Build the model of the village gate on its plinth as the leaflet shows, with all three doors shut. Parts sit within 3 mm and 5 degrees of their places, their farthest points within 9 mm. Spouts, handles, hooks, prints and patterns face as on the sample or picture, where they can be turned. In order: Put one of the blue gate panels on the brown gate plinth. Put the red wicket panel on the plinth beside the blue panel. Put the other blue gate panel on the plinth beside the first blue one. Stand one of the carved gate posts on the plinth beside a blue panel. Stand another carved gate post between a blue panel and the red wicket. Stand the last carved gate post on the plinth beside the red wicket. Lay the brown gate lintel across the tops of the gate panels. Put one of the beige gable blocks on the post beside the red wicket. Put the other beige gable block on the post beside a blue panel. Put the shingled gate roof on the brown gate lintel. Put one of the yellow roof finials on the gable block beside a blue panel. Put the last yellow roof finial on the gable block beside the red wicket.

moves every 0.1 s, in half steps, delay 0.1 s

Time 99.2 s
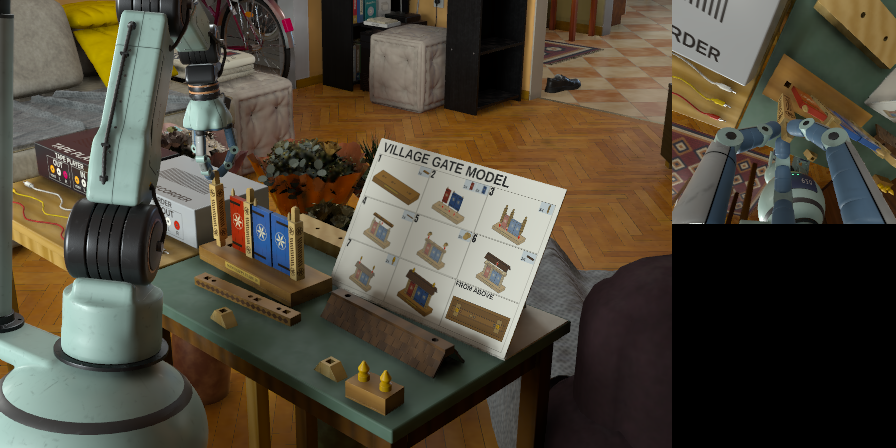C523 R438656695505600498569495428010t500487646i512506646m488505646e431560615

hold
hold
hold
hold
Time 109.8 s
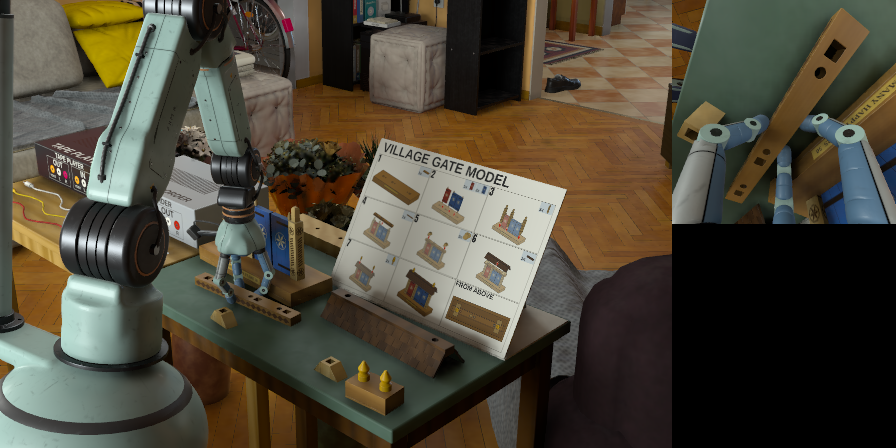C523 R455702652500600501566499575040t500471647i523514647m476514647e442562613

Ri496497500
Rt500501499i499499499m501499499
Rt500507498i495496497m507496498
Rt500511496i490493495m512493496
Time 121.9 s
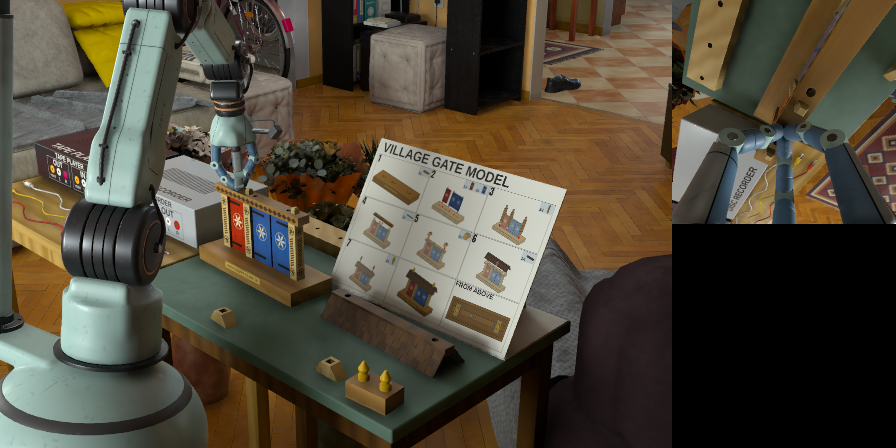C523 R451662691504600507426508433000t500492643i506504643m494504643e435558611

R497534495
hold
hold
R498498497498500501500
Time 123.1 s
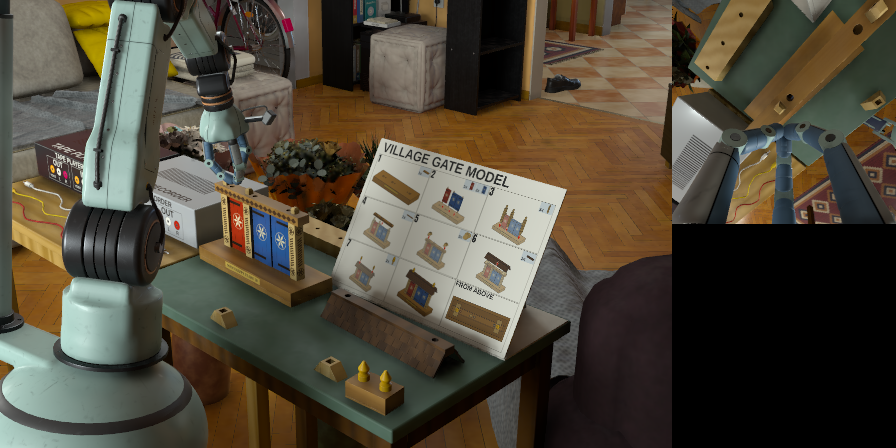C523 R450655683514598510445516418000t500491645i507504644m493504644e432552600

hold
R498500485500488493500t500498501
R498502469499474487500
R498510457496454477500
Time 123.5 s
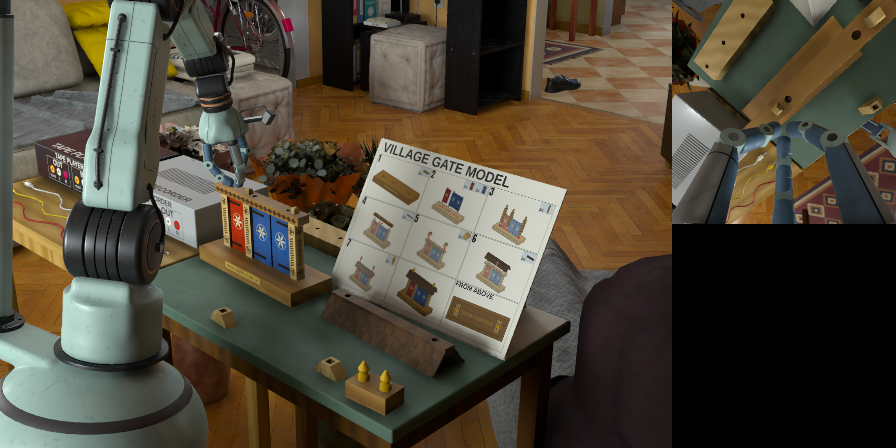C523 R450656680518598511453519414008t500488646i510506646m489506646e431551597

R499520454492438466500
R497532463489432460500
R497542471485432458500
R499552478480434456500
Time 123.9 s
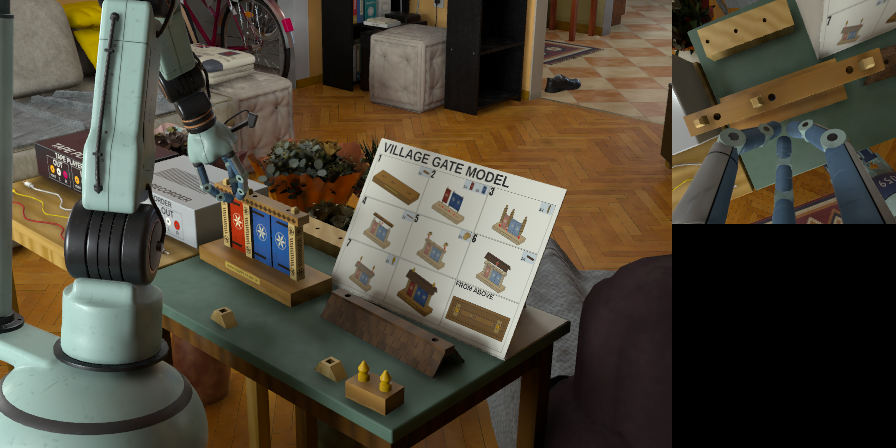C523 R450662671538591517505517402008t500488647i510506646m489506646e429549594

R497556483477436456500
R497562488472438456500
R499566491470442455500
R502568492471448457500
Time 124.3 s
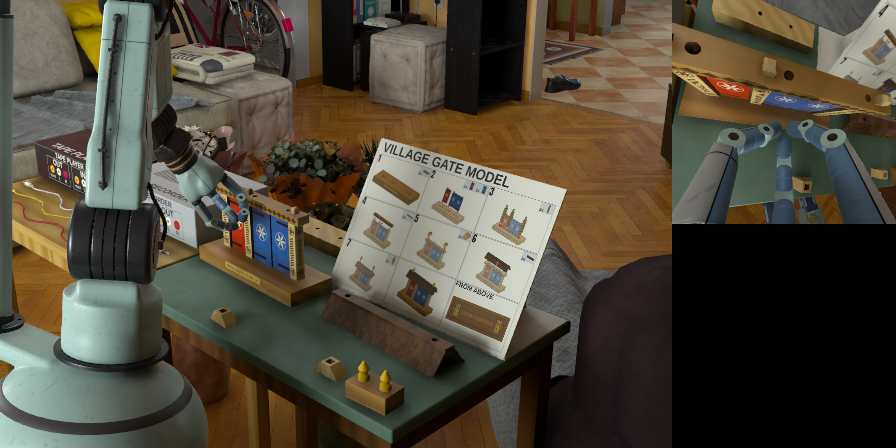C523 R450677668560577523554483418008t500488647i510506646m489506646e425554606

R506564494475458464500
R512550497483474478500
R515534503491488489500
R513518502
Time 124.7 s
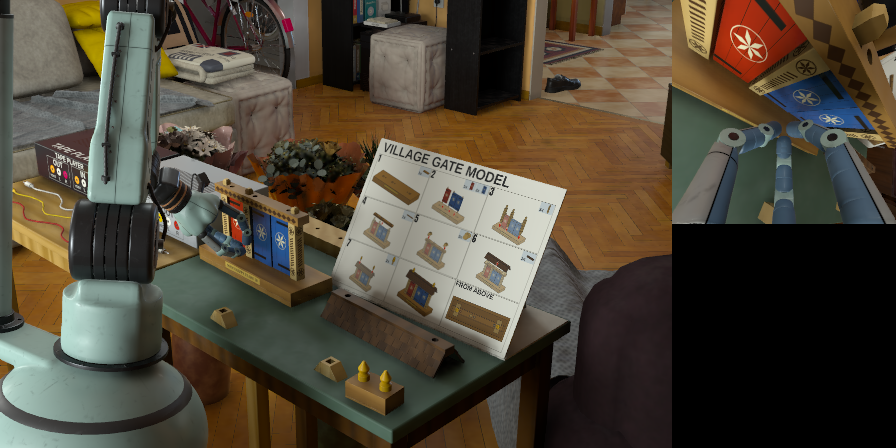C523 R452687668567570526563466430008t500488647i510506646m489506646e423562619

R504506500
hold
hold
hold
hold
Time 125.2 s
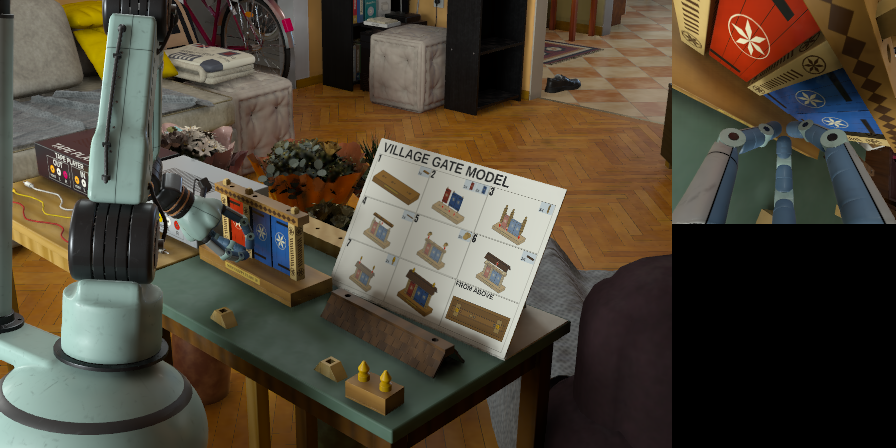C523 R453687668567570526563465430008t500488647i510506646m489506646e423563620

hold
R505504501
R512506505
R518510508498500501500
R521512509
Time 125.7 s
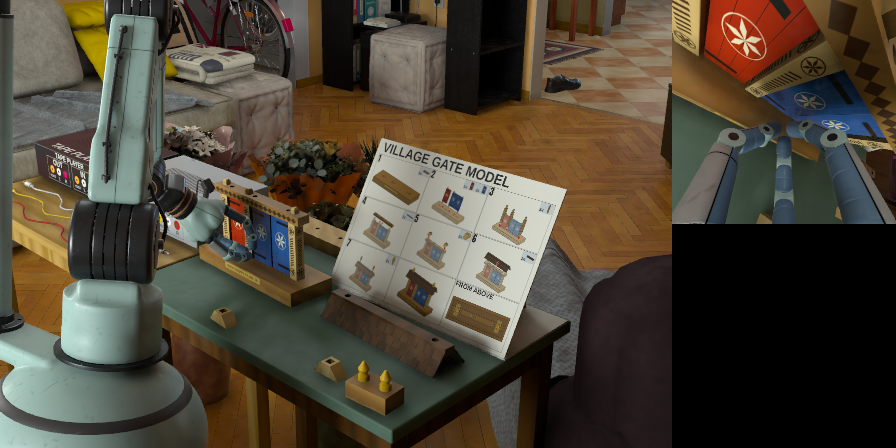C523 R456689669567570525563465430008t500488647i510506646m489506646e424564621

R518510508
R513508506
R511504503
R511502503
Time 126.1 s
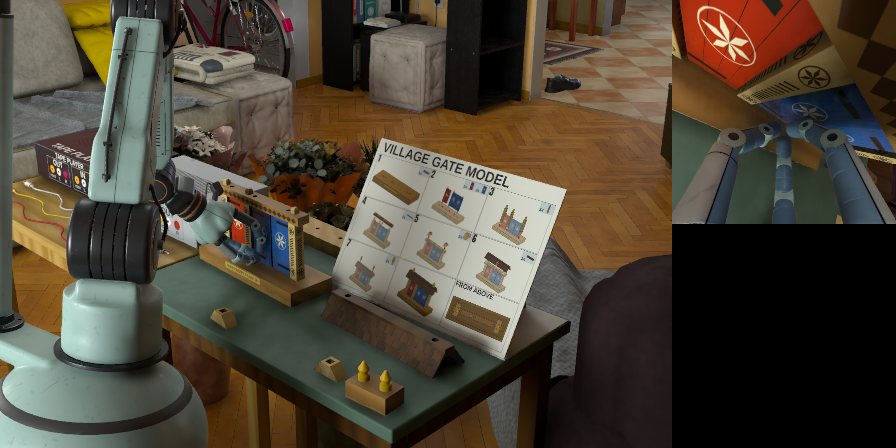C523 R459690670567570525563465431008t500488647i510506646m489506646e426565623

R509500504
R506500503498500501500
R500496500
R491494496
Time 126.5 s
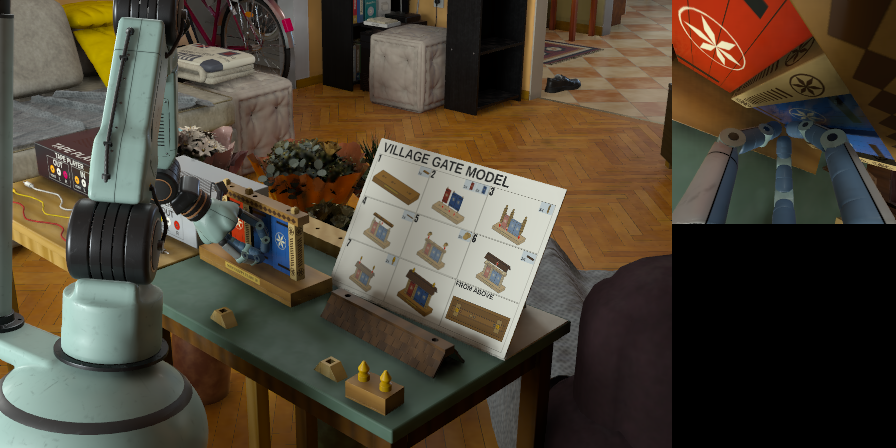C523 R460690670566571524563465431008t500488647i510506646m489506646e427565622

R483492494
R477490492
R480490493
R485494495
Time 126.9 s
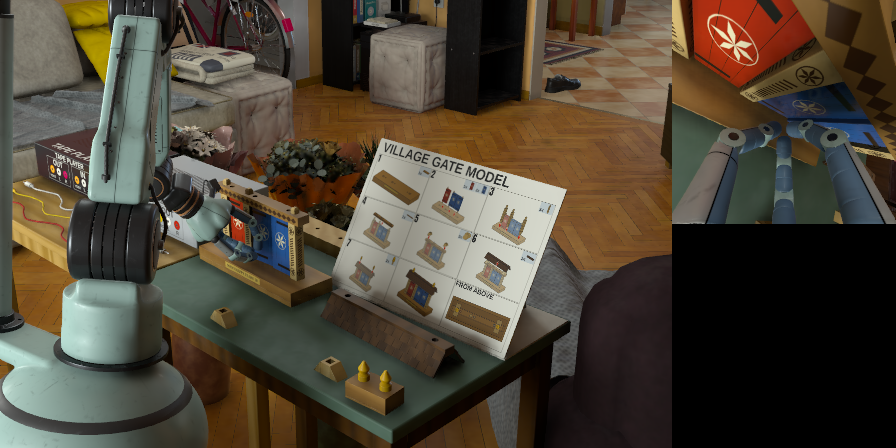C523 R456688669566571525563465431008t500488647i510506646m489506646e425563620

hold
R497498499
hold
hold
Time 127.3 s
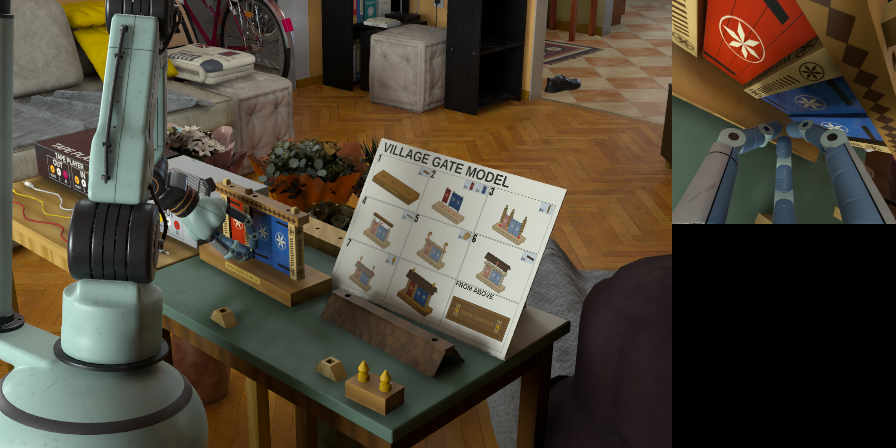C523 R455688669566571525563465431008t500488647i510506646m489506646e424563620

hold
R494492497
R485480495503504501500
R485464495515518510500
R491452496526536522500
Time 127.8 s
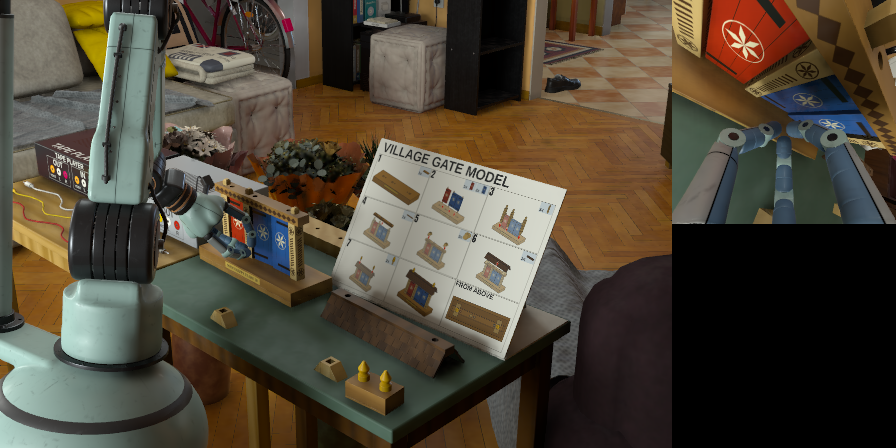C523 R452683668566572524560470426008t500488647i510506646m489506646e424560616

R496442498536554530500
R500436500541564534500
R500436500541570534500
R500438500541572534500
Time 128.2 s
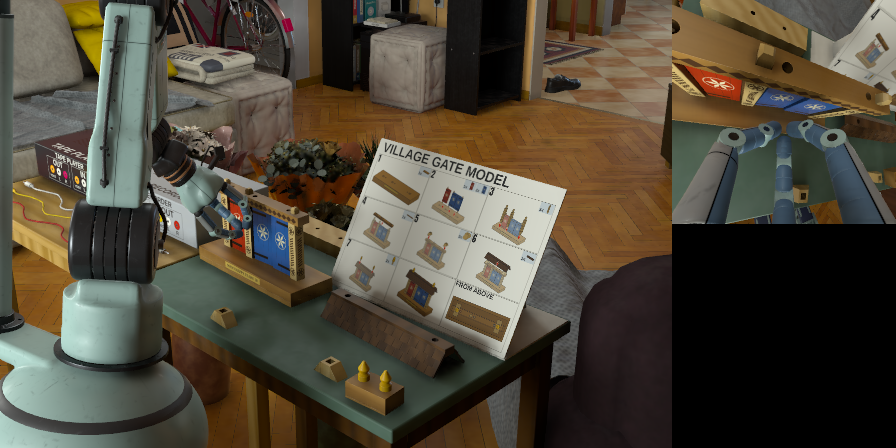C523 R452670667556581518522507403008t500488647i510506646m489506646e427552601

R504446502537574532500
R506450503534576531500
R508456507531578530500
R509460508529580527500
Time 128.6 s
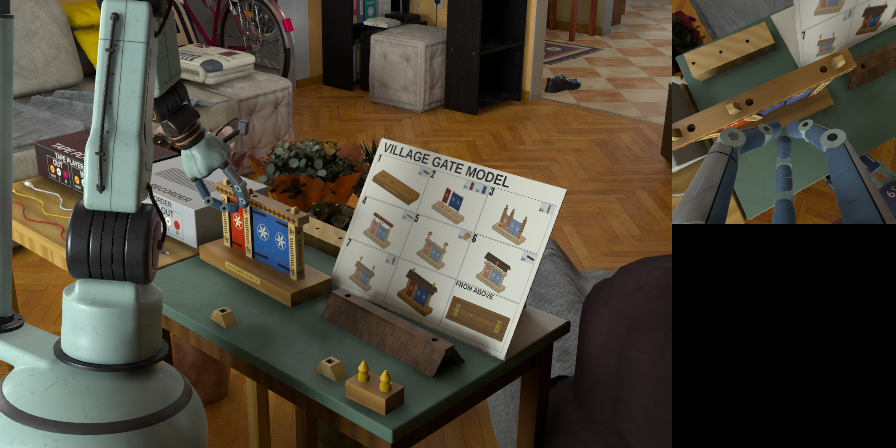C523 R453660668546588513470529409008t500488647i510506646m489506646e429549592

R513464511527582526500
R517470513523582524500
R521474516520584523500
R522478518517584522500
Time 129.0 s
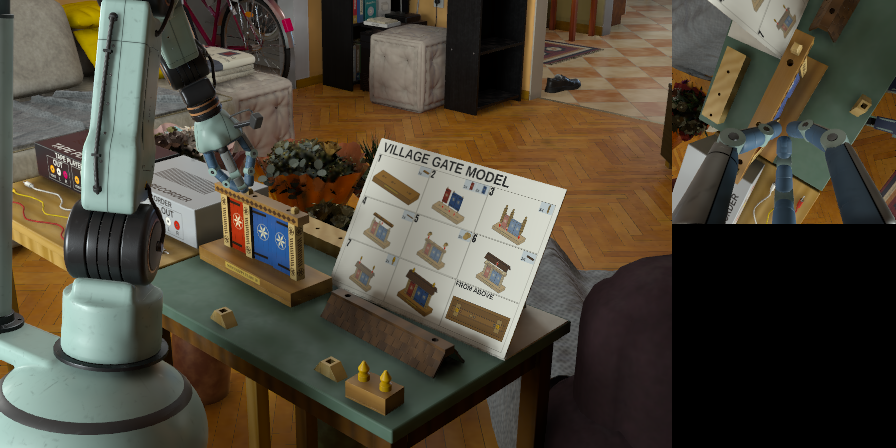C523 R456652670533594506418532452008t500488647i510506646m489506646e430549592

R525482520515584522500
R529488522513586518500
R533492525509586516500
R534496527506586515500
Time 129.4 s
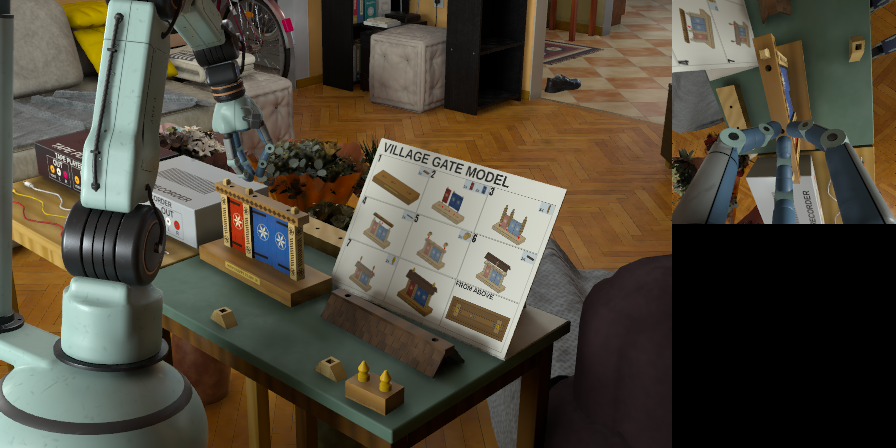C523 R461649675520598499403520516008t500488647i510506646m489506646e434552598

R537500527504588514500
R534504527501588513500
R533510525497588511500
R529514522494588510500
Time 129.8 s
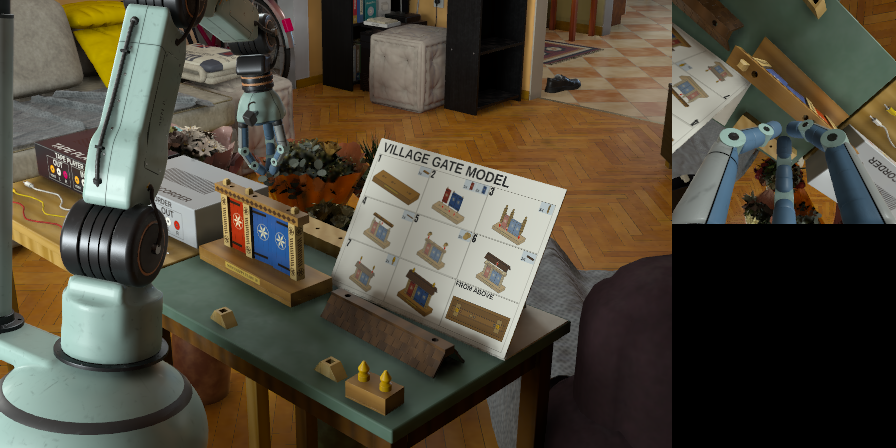C523 R468649680506600492433509573008t500488647i510506646m489506646e440558608

R525520520492588509500
R523524517488588507500
R520528514484586505500
R517532513481588504500
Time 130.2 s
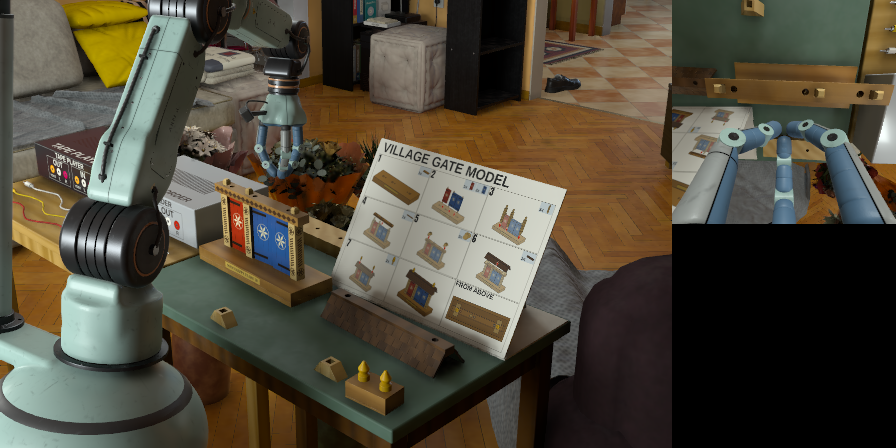C523 R474654684491599486492514599008t500488647i510506646m489506646e447566618

R513538511480586502500
R511544507478586501500
R507548505472586500500
R504556502469586499500
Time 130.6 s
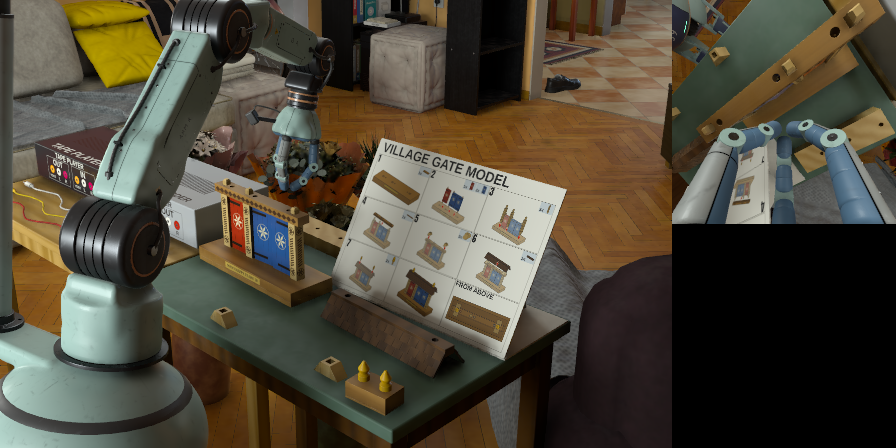C523 R476664686476595479559532574008t500488647i510506646m489506646e453576625

R503562501467582498500
R502564499466580497500
R501564497465576495500
R497560495467564496500
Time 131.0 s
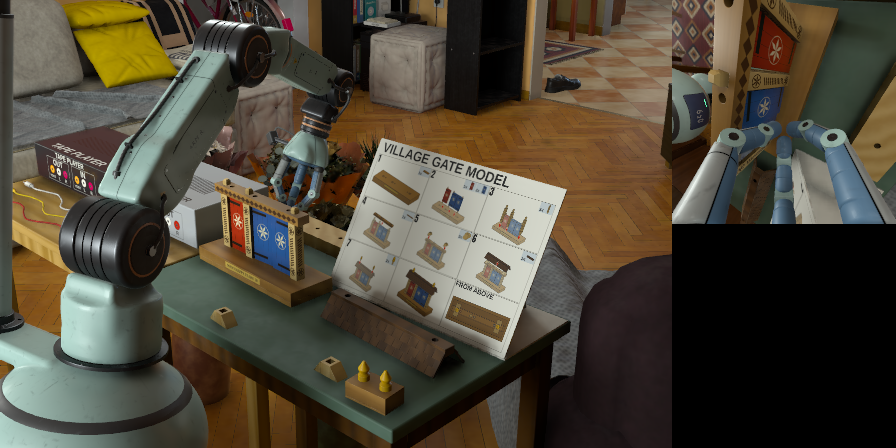C523 R476676686464590474587542525008t500488647i510506646m489506646e460588632

R494550490477542497500
R494534485489520497500
R496516489
hold
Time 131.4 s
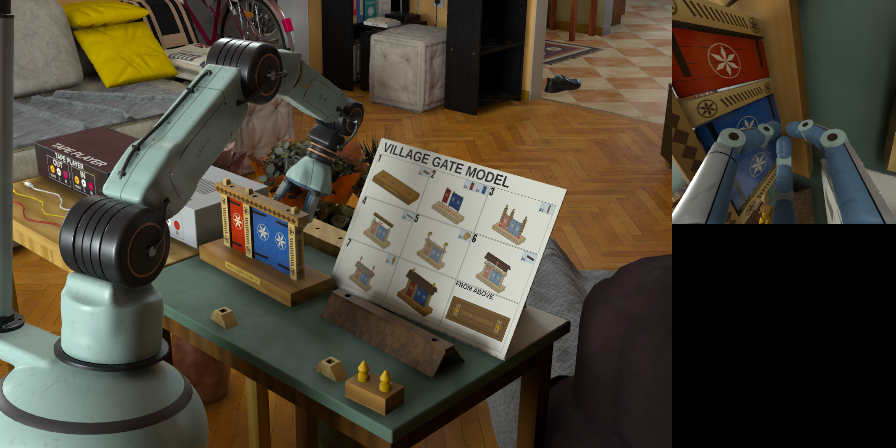C523 R475685683459587472591542495008t500488647i510506646m489506646e461592633

R500500500
R500500500500500500500
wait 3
R499504494
R495508487
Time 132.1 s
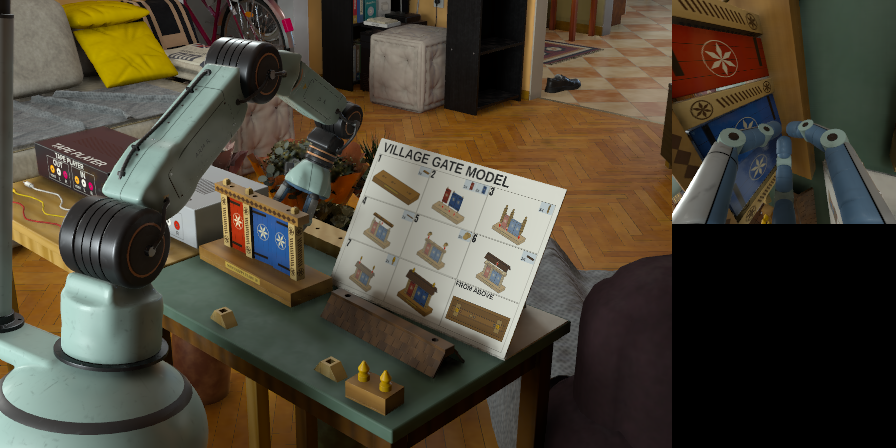C523 R475686682459587472591541495008t500488647i510506646m489506646e461591633

R492512482500498500500
R492514479
R492514479
R493510483
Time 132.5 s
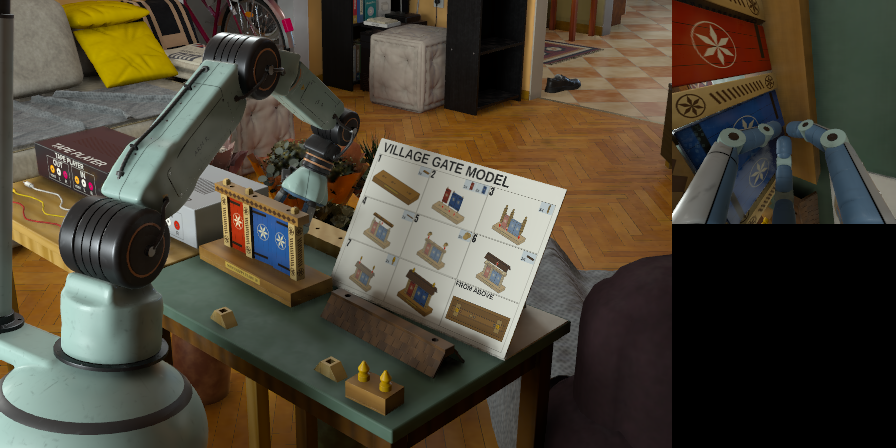C523 R473689678459587472591541496008t500488647i510506646m489506646e461589632

R493504488
R495502491
R497502490
R498500492
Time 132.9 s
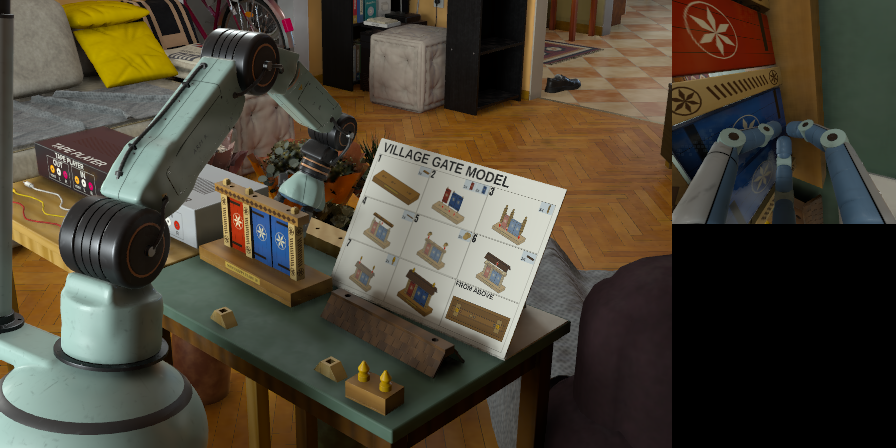C523 R472690676459587472591541496008t500488647i510506646m489506646e460587631

R500496500
R503494510
R507492517
R509490520
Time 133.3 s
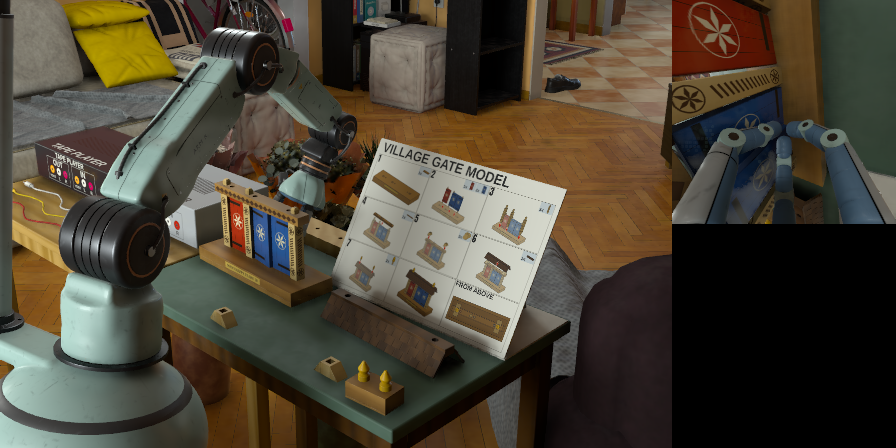C523 R473688678459587472591541496008t500488647i510506646m489506646e461588631

R510492517
R508494514
R505496509
hold
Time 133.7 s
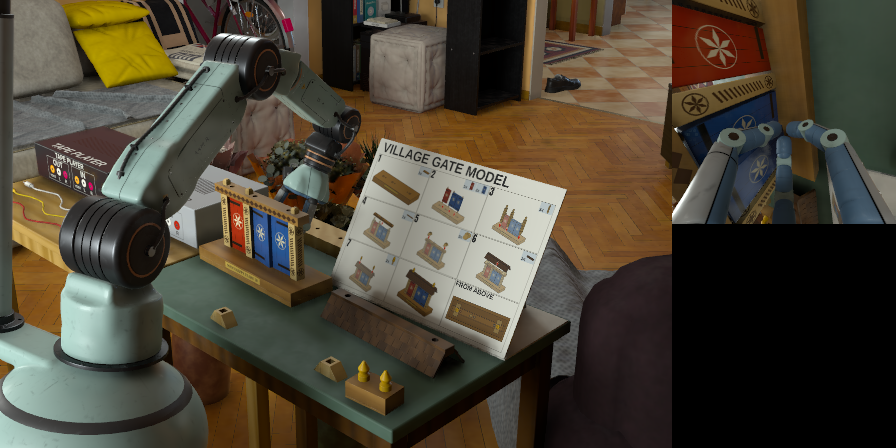C523 R474687680459587472591541496008t500488647i510506646m489506646e461590632

hold
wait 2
R504494511
R508492521500498500500
R506496518502492499500
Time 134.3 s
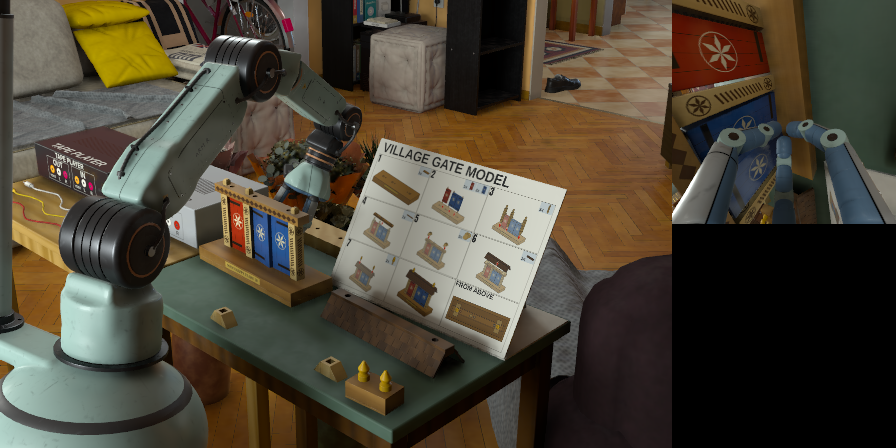C523 R475686683459587471591541496008t500488647i510506646m489506646e461592633

R501500513502486499500
hold
R499502503500496500500
hold
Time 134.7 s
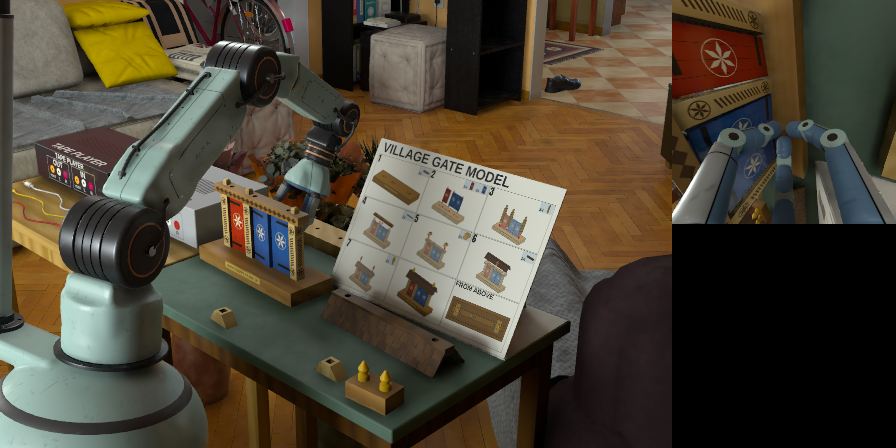C523 R475686684462587469591541503008t500488647i510506646m489506646e461594635

hold
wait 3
R498504492
R495508487
R493510481
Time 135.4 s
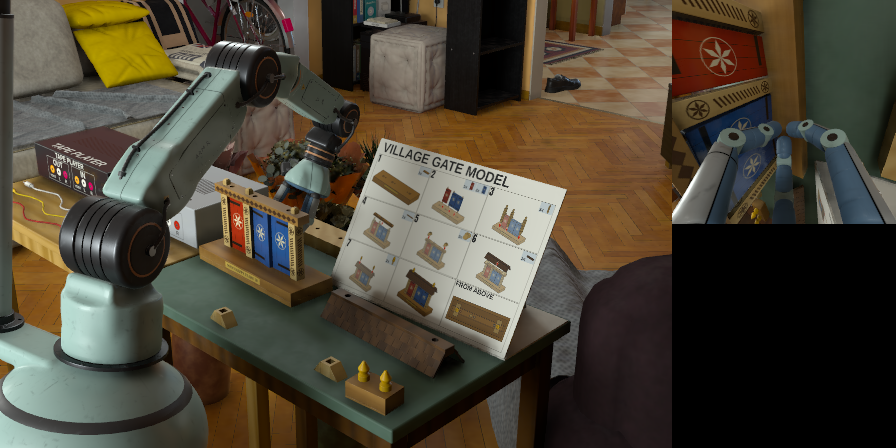C523 R475687683462587469591541503008t500488647i510506646m489506646e461593634

R492512479
R492512479
R493510483
R496504489501500502500
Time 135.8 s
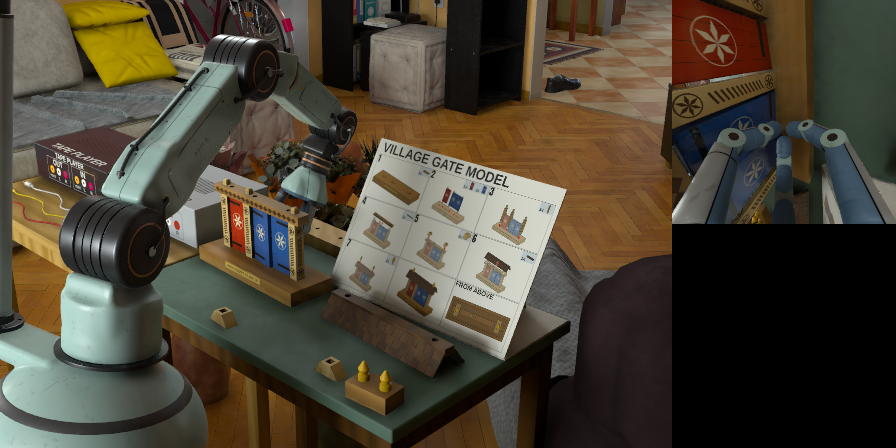C523 R473689679462587469591541503008t500488647i510506646m489506646e460590633

R497500490
R497500490
R497500490
R497500490
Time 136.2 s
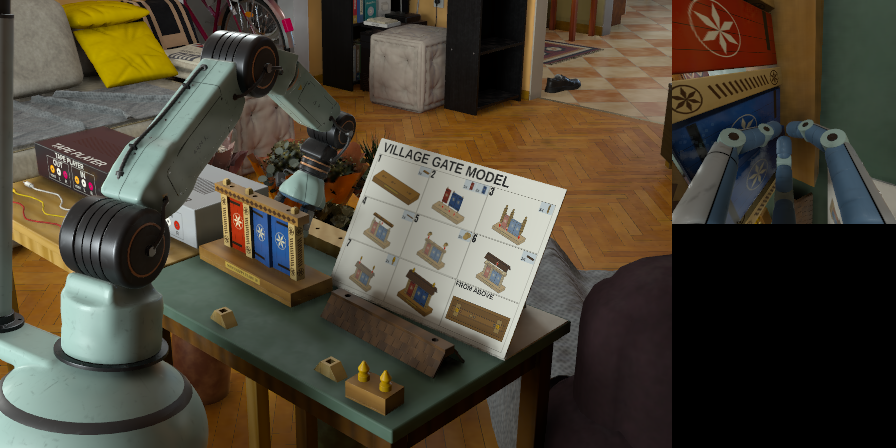C523 R472689677461587470591542503008t500488647i510506646m489506646e460588631

R497500490
R500498500
R503494510
R506492518
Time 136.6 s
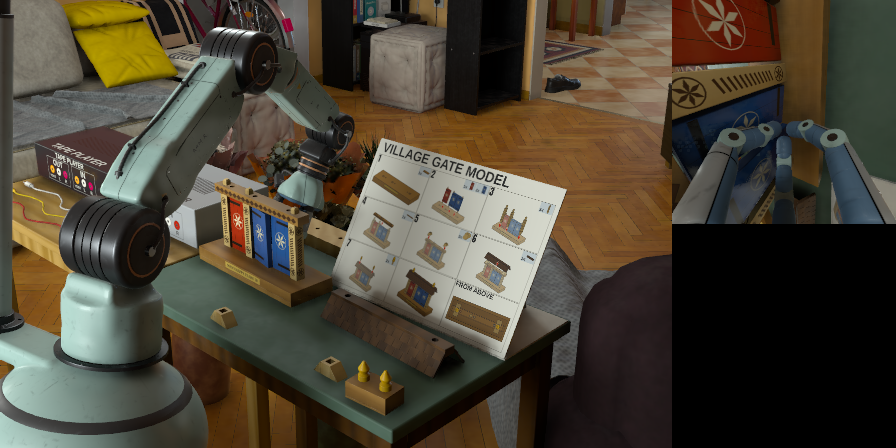C523 R472689676461587470591542503008t500488647i510506646m489506646e460588631

R508490521
R508490518
R506492515
R502496508
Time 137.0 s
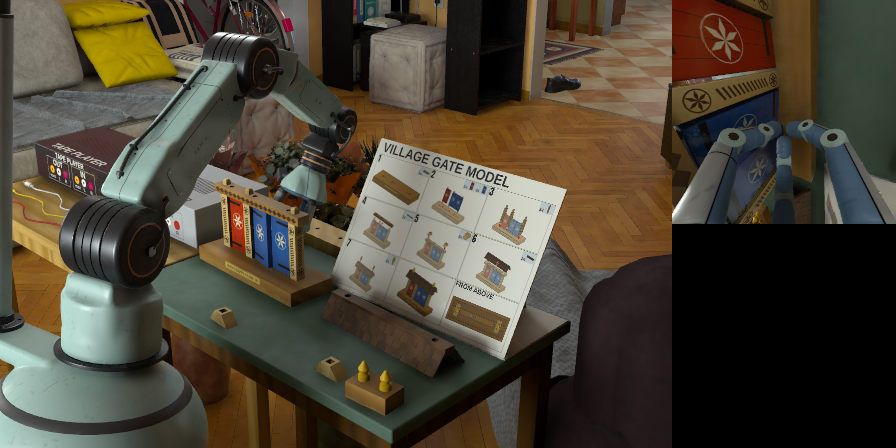C523 R474687680461587470591542503008t500488647i510506646m489506646e460590633

R502500503
hold
hold
hold
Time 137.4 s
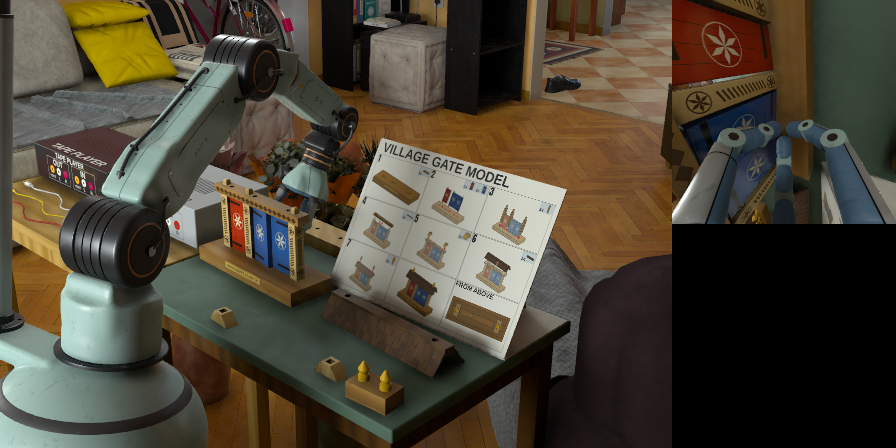C523 R474687681461587470591542503008t500488647i510506646m489506646e460591633

R503496510
R507492519
R508496521502496499500
R504502519501494497500
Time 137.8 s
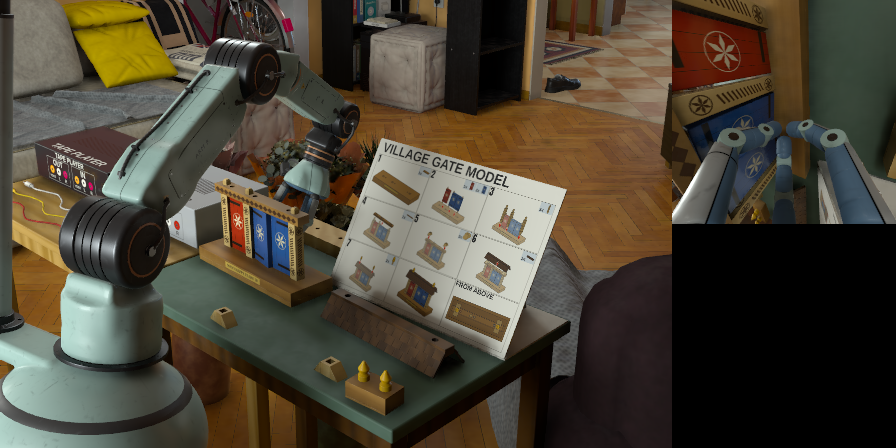C523 R475686684462587470591541504008t500488647i510506646m489506646e461593634

R502504511
R499502503500498500500
hold
hold
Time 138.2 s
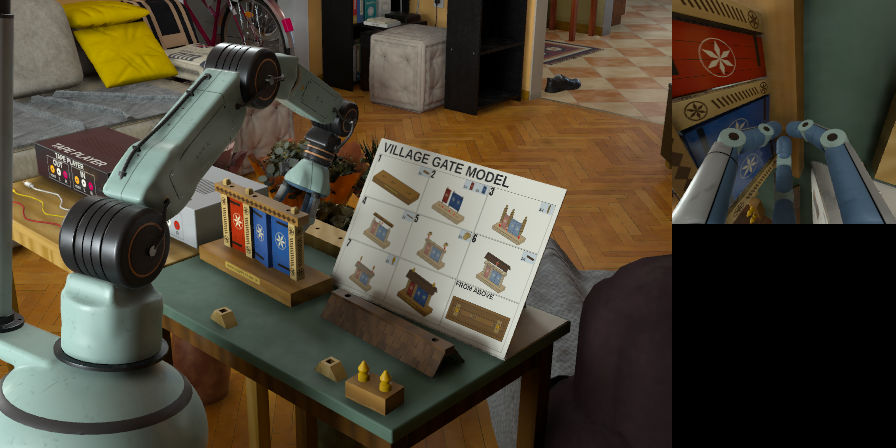C523 R475686685463587469591541506008t500488647i510506646m489506646e461594635

hold
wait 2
R499504494
R497508488
R494510482
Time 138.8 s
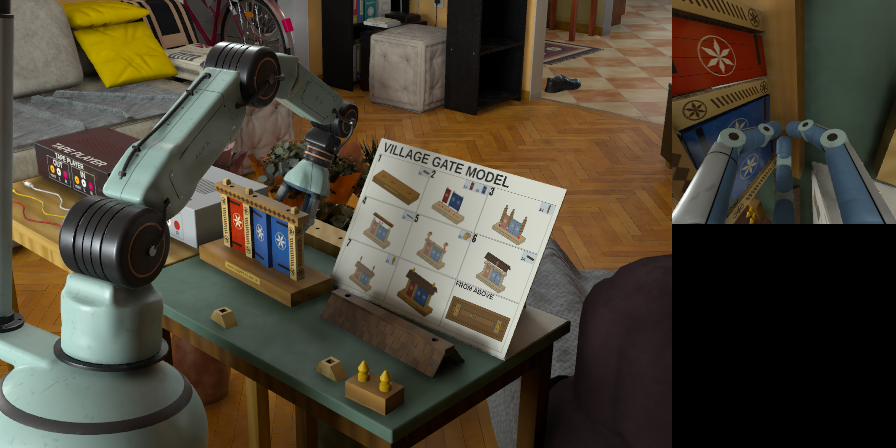C523 R475687684463587469591541506008t500488647i510506646m489506646e460593635

R493512481
R493510481498502501500
R495508484
R495504487
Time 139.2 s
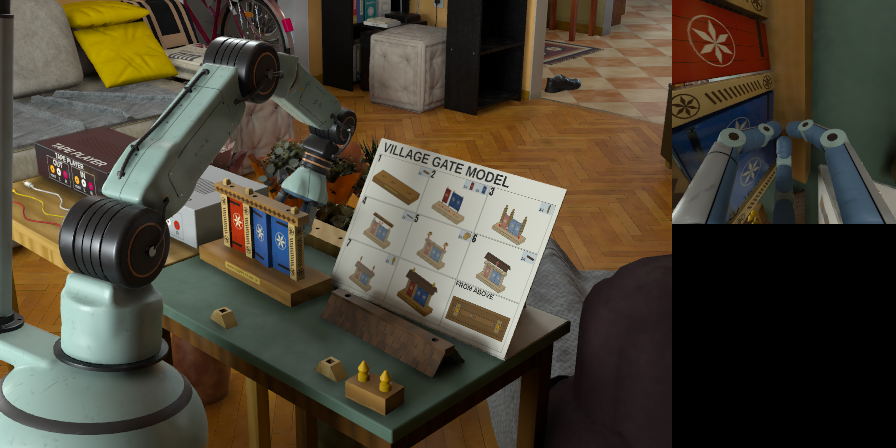C523 R474689680462587469591541505008t500488647i510506646m489506646e460591633

R496502489
R496500489
R496500489
R496500489
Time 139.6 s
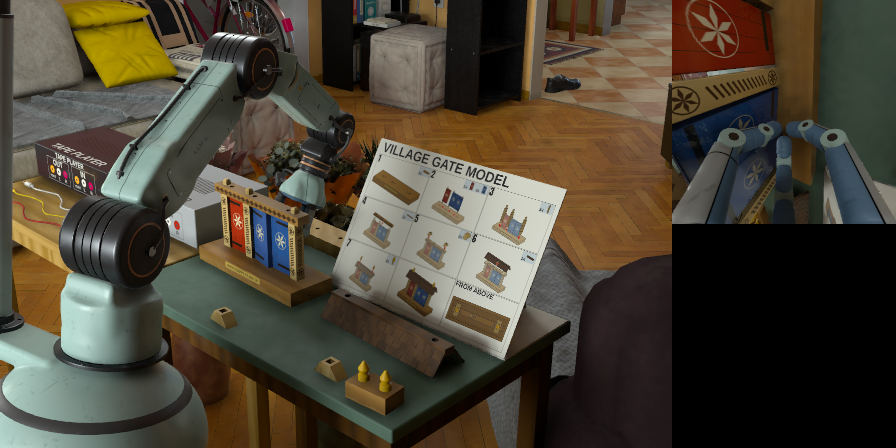C523 R473690677462587469591541505008t500488647i510506646m489506646e460589632

R497500490
R499498498
R503494510
R506492518
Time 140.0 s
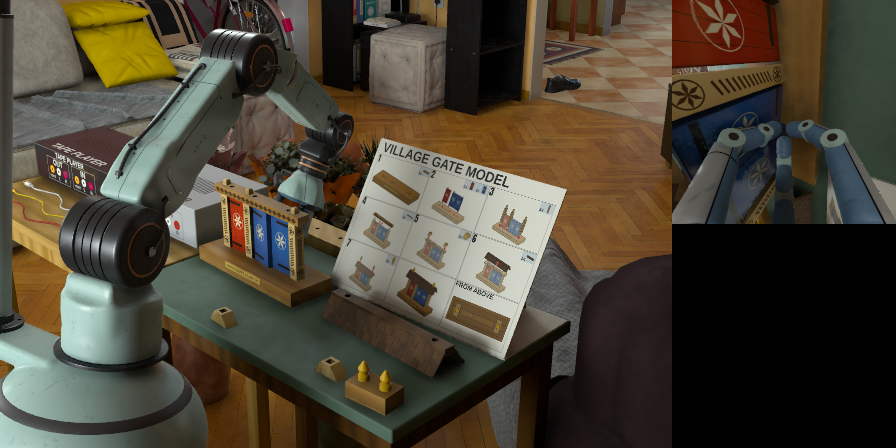C523 R473689677462587469591541505008t500488647i510506646m489506646e460588632

R508490521
R508490518
R506492515
hold
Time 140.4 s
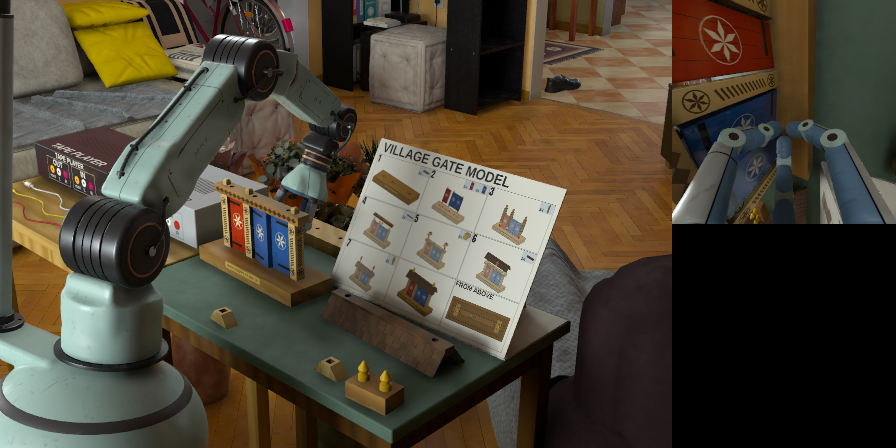C523 R474687681462587469591541505008t500488647i510506646m489506646e460591633

hold
hold
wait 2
R504488511t500488500i511506500m489506500
R506472522t500486500i512507500m488507500
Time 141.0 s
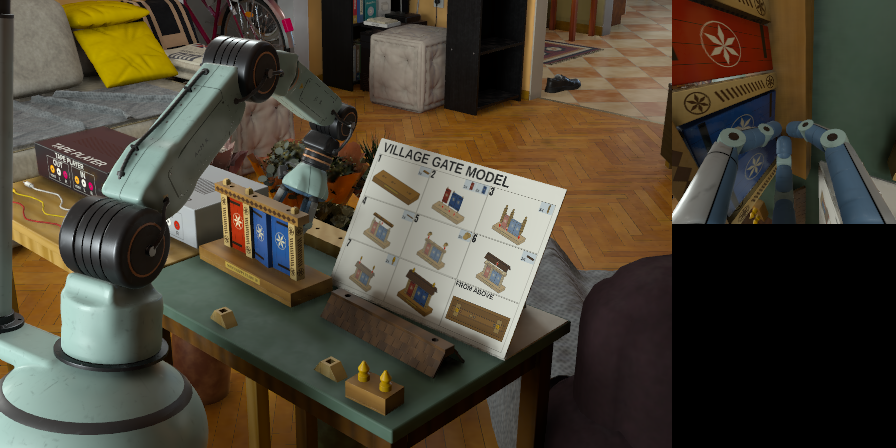C523 R474687681462587469591541505009t500488647i510506646m489506646e460592634

R506446527500498496500
R504420528499498491500
R500402523498498489500
R494400513497496488500
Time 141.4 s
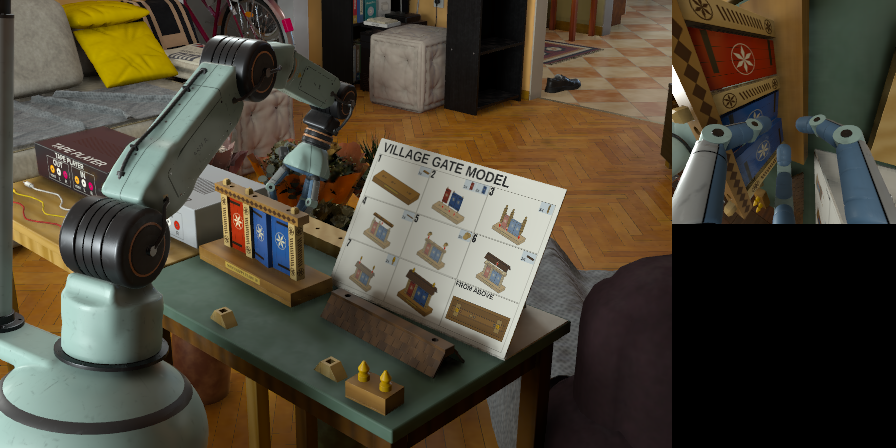C523 R476673687466589468593537506035t500474647i522513646m478513646e457589634

R477418483497496483500
R458440451498496480500
R440464419497494479500
R429484398495494475500
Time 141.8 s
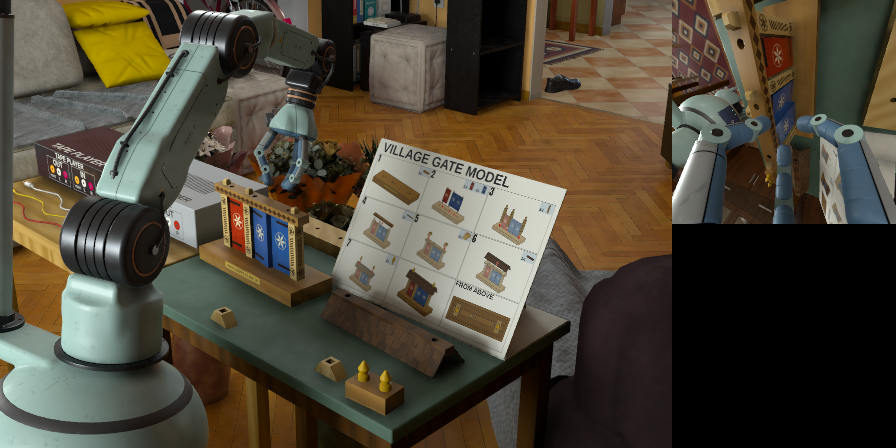C523 R469657681479592466596525509036t500474647i522513646m477513646e447571623

R425500391495494475500
R423512387498494476500
R428520387497494479500
R431524388497494479500
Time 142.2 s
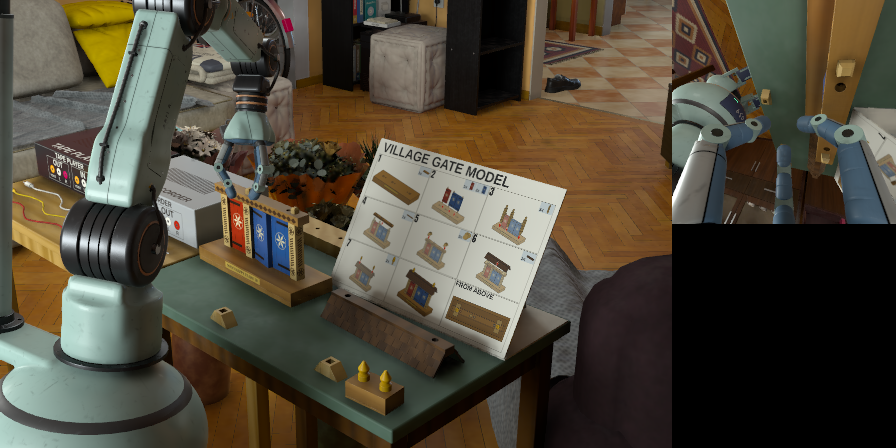C523 R453657657498593464599507513036t500474647i522513646m477513646e435554604

R432528389497494479500
R437536391497496479500
R450546402499496478500
R468556417497494479500
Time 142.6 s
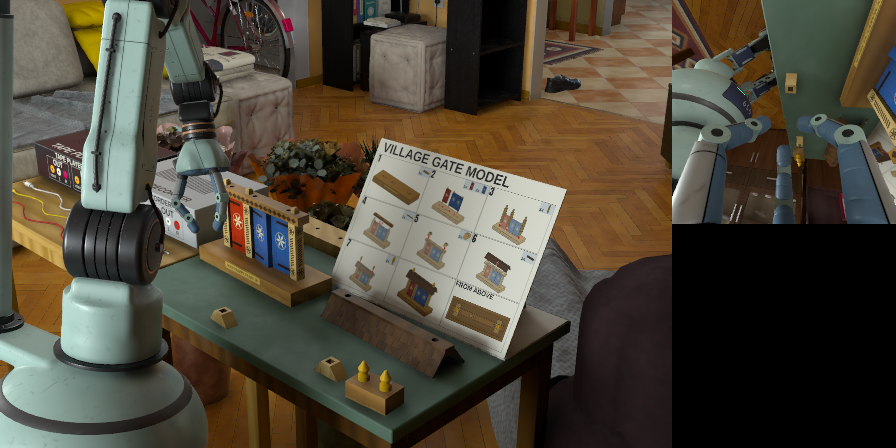C523 R439666631517591463598488517036t500474647i522513646m477513646e429548591

R496562449497496483500
R523566484499498487500
R544576509500498488500
R552582518498498489500
